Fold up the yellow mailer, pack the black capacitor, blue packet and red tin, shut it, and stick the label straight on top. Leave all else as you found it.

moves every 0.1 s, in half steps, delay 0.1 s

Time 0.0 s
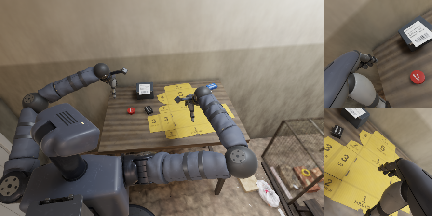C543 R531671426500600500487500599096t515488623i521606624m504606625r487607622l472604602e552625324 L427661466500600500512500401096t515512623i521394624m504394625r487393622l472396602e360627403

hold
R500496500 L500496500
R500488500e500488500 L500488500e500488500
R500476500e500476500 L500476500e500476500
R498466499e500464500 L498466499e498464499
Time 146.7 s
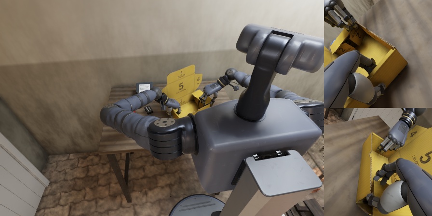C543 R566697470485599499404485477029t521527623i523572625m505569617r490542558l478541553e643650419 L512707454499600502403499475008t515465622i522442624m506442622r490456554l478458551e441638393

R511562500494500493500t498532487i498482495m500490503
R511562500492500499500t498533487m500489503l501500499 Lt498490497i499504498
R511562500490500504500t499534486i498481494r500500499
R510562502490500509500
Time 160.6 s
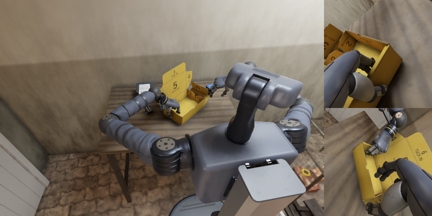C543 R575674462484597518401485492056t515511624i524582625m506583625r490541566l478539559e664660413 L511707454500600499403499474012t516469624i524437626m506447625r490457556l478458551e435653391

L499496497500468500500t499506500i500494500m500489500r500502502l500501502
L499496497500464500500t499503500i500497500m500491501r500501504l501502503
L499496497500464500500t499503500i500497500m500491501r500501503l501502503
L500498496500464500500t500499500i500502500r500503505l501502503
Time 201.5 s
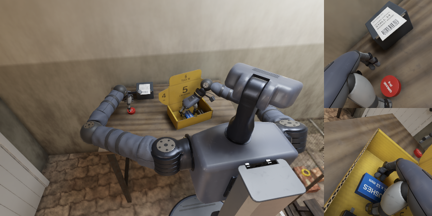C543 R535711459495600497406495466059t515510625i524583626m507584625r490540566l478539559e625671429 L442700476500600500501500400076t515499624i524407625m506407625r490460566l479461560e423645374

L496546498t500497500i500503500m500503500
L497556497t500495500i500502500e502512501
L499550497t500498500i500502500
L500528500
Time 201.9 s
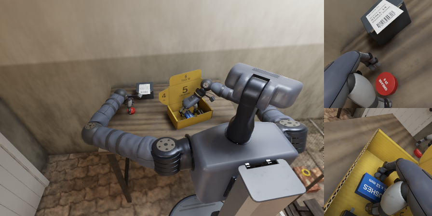C543 R535711459495600497406495466059t515510625i524583626m507584625r490540566l478539560e625672429 L442708476500600500500500400072t515496624i524410625m506409625r490460566l479461560e423647374

hold
hold
Lt500496500i500504500m500504500
Lt500495500i500505500m500505500
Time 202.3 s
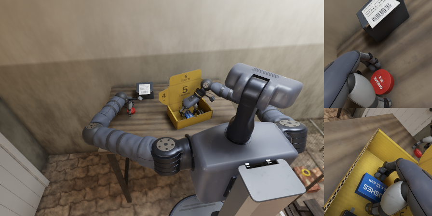C543 R535711459495600498406495466059t515510625i524583626m507584625r490540566l478539560e625672429 L442712476500600500501500400071t515496624i524410625m506410625r490460566l479461560e424648375

Lt500495500i500505500m500505500
Lt500495500i500505500m500505500
Lt500496500i500505500m500505500
Lt500496500i500505500m500505500
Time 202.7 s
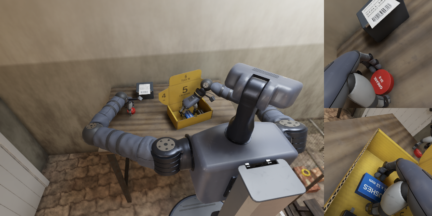C543 R535711459495600497406495466059t515510625i524583626m507584625r490540566l478539560e625672429 L442712476500600500501500400056t515489624i524418625m506417625r490460566l479461560e424648375

Lt500496500i500505500m500505500
Lt500496500i500505500m500505500
Lt500496500i500505500m500505500
Lt500501500i499500500m500505500
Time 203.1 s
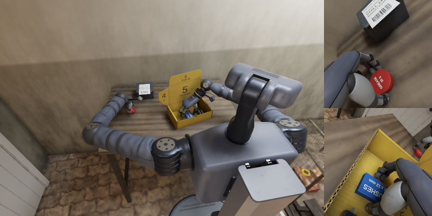C543 R535711459495600497406495466059t515510625i524583626m507584625r490540566l478539560e625672429 L442712476500600500501500400049t515487624i524422626m506423625r490460566l479461560e424648375

Lt500498500i500501500m501500500
Lt501492499i500503499m500501499r500500499l500500499
Lt501487499i500506499m500503499r500500497l500500497
Lt501487499m500505499
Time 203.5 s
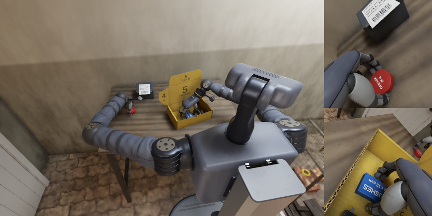C543 R535711459495600497406495466059t515510625i524583626m507584625r490540566l478539560e625672429 L442712476500600500501500400048t515486624i524423625m506423625r490460565l479461559e424648375

Li499507500m500506499r500500497l501500497
Lr500500497l501499498
Li499508499l501499498
Lr500500497l500500498
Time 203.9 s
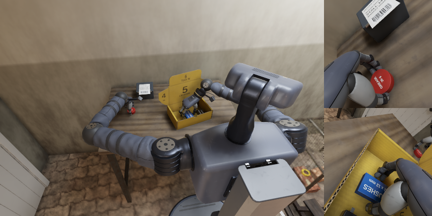C543 R535711459495600497406495466059t515510625i524583626m507584625r490540566l478539560e625672429 L442712476500600500501500400047t515486625i524423626m506424625r490460561l479460555e424648375

hold
R500498500 Lt501487498r500499497l500500498
R500490500e501486503 L500492500e500490500
R500478500e501472503 L500476500e500476500
R500462500e502460501 L500460500i499507499r499499498l500499499e500464500
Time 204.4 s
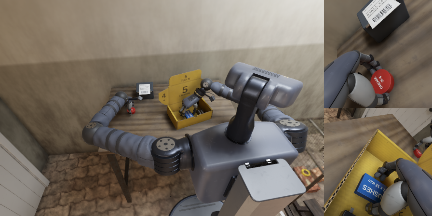C543 R535710459495600497406495466059t515510625i524583626m507584625r490540566l478539560e625671429 L442711476500600500501500400047t515486624i524423625m506424625r491459558l479460553e424647375

R501450498e500456500 L501450498e500456500
R501444498e502452501 L501444498e498452499
R500452500e500454500 L500450500r500498499l500499499e500456500
R500456500e500456500 L500456500e500456500
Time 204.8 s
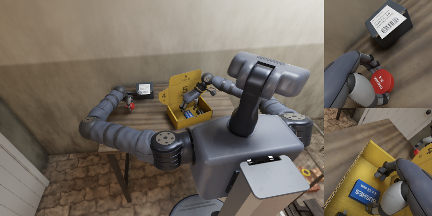C543 R535698459495600498406495466059t515510625i524583626m507584625r490540566l478539560e625659430 L442699476500600500501500400047t515486624i524423625m506424625r490458556l478459552e423636375

R500458500e500458500 L500458500e500456500
R500460500e500460500 L502460501e500460500
R502462501e500460500 L500460500e500462500
R500460500e500460500 L500460500e500460500
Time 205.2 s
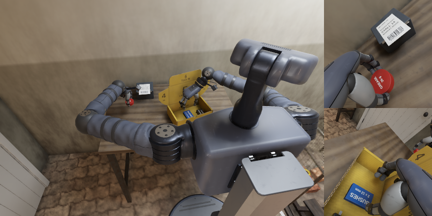C543 R535690459495600498406495466059t515510625i524583626m507584625r490540566l478539560e625652430 L442691476500600500501500400047t515486624i524423625m506424625r490457556l478458551e423629375

R500466500e501462498 L500466500e500462500
R500480500e499472497 L501478498e502470501
hold
hold
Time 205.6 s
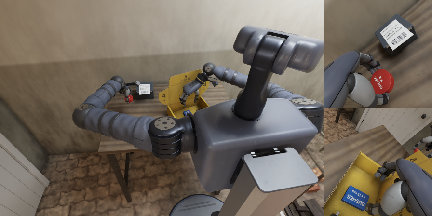C543 R535685459495600498406495466059t515510625i524583626m507584625r490540566l478539560e625644429 L442685475500600500501500400047t515486624i524423625m506424625r490457556l478458551e424621375

hold
hold
L500498500
R509488499501508503500t500508500i500492500m500491500 L512498492500502500500
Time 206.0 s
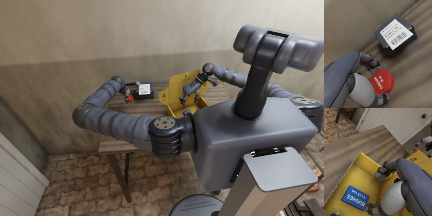C543 R535685459495600497406495466059t515510625i524583626m507584625r490540566l478539560e625644429 L442686476500600500501500400047t515486624i524423625m506424625r490457556l478458551e424621375

R523470503499522508500t500511500i500488500m500488500 L533500477
R534458508496532514500t500511500i500488500m500488500 L553500462500502500500
R538454507496536514500t500511500i500494500m500495500 L567500450500502500500
R536454507495536513500t500504500i500495500m500495500 L573500446500504500500
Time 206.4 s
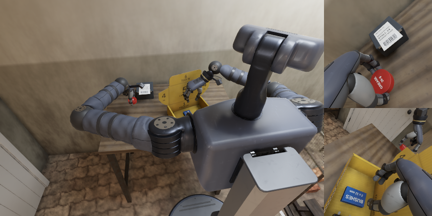C543 R541677460487599498402487486034t515522625i524571626m507571625r490540566l478539560e636644426 L451686469500600500499500400047t515486624i524423625m506424625r490457556l478458551e422621371

R534454508495536513500t500504500 L573502444500504500500
R532456507496536514500t500502499 L575502447
R534456506496536514500t501508498i499495499m499496499r500500498l501500498 L575502447498504499500
R536456507496536514500t500501500i500499500m500499500r500500499l501500500 L575500447
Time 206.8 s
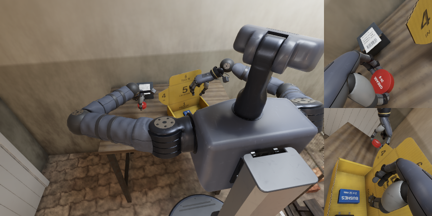C543 R547669462478598499403478510027t515526624i524568626m507568625r490540566l478539560e645643422 L465686459500600500497500400047t515486624i524423625m506424625r490457556l478458551e421622368

R536456507496536514500 L575502447500504500500e501500503
R534456506496536514500r500500501l500500501 L574502449
R534456508495536513500i500501500m500501500 L576502449500504500500
R534456508495536513500 L579502457498504499500
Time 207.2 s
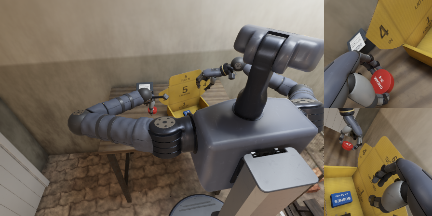C543 R554659463469595504412469535025t515526625i524567626m507567625r490540566l479539560e656641416 L481687448499600500494500400047t515486624i524423625m506424625r490457556l478458551e421623368

R534456506496536514500 L584502470498506499500
R534454506496536514500e537480474 L589504490498508499500
R534456506496536514500e534480475 L590504508500508500500
R532456507496536514500 L586504523500508500500
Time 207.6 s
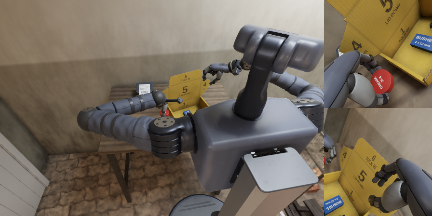C543 R562648465460591511430462560026t515526625i524567625m507567625r490540566l479539560e666637410 L501687443500600500489500401047t515486624i524423625m506424625r490457556l478458551e428628380

R529458508495536513500 L584504533500508500500e552518572
R524456510495538513500 L577510539501508498500e556514567
R518458514495538511500 L570520540501508498500e556516558
R497462523494536508500 L549542534
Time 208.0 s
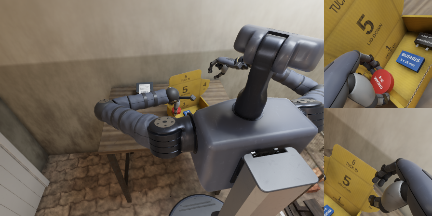C543 R567640467456588519450459576026t515526625i524567625m507567625r490540566l479539560e669636407 L516689450500600500484500401047t515486624i524423625m506424625r490457556l478458551e437631392

R466468534493532506500 L519568523500502500500
R434482544492526499500 L498580514
R410500549492514492500 L493576506t500488499
R404510547496506490500 L496562500e509526495
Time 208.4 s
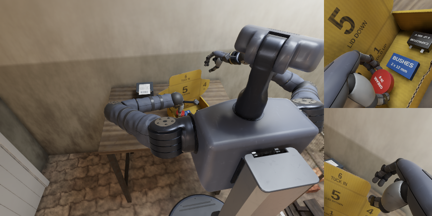C543 R556635476460589522468463587026t515526625i524567625m507567625r490540566l479539560e652637421 L521705455500600500482500402047t515486624i524423625m506424625r490457556l478458551e444640396

R416512540496502490500 L499542497
R441506527496502494500 L503522499t500494500i500503500m500503500
R473502513 Lt501500500i500499500m500500501
Lt501501500i500498500m500498500
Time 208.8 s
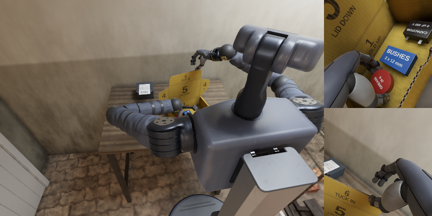C543 R543637483465591520468468589026t515526625i524567625m507567625r490540566l479539560e639636428 L520711455500600500482500402048t515486625i524423626m506424625r490457556l478458551e445642395

Lt501502500i500497500m500497500
L500500500t500503500i500496500m500496499
Lt500507500i500492500m500491500r500501502l500501501
Lt500505500r500503503l500500503
